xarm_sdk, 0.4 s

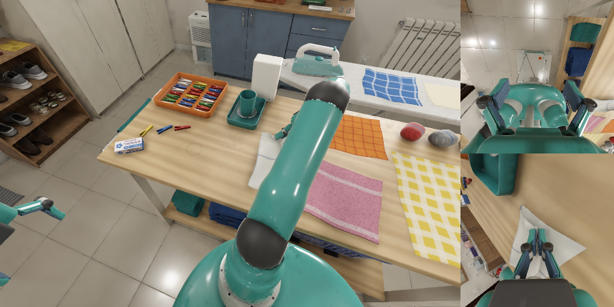R 83 -668 23, 62 22 -76, -66 -38 -65, 2. L 438 -32 268, 0 0 -100, 0 -100 0, 96. Camera 86 -70 641, 21 -57 -80, -94 -34 0
right.set_servo_cartesian([83.0, -667.7, 22.9, -139.4, -4.8, -64.6])
right.set_gripper_position(20)
left.set_servo_cartesian([437.5, -31.5, 267.8, 180.0, 0.1, 0.0])
left.set_gripper_position(850)

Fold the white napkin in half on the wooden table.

right.set_servo_cartesian([87.6, -665.2, 28.0, -139.0, -5.0, -64.7])
right.set_gripper_position(322)
left.set_servo_cartesian([437.7, -31.6, 267.7, 180.0, 0.0, 0.0])
